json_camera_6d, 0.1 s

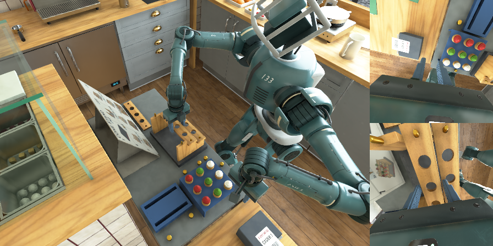R -35 15 1087, 1 65 76, 79 -47 39, 54. L 185 233 776, 1 64 77, -61 -61 51, 29. Base. Camera 966, -1 -64 -77
{"right": {"position": [-0.035, 0.015, 1.087], "rotation": [-0.613, -0.599, 0.515, 0.790, -0.474, 0.390], "gripper": 0.054}, "left": {"position": [0.185, 0.233, 0.776], "rotation": [-0.789, 0.476, -0.388, -0.614, -0.605, 0.507], "gripper": 0.029}, "base": [0.000, 0.000, 0.000]}

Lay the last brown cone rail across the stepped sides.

{"right": {"position": [-0.035, 0.001, 1.071], "rotation": [-0.613, -0.600, 0.514, 0.790, -0.473, 0.391], "gripper": 0.054}, "left": {"position": [0.185, 0.233, 0.776], "rotation": [-0.789, 0.476, -0.388, -0.614, -0.605, 0.507], "gripper": 0.029}, "base": [0.000, 0.000, 0.000]}
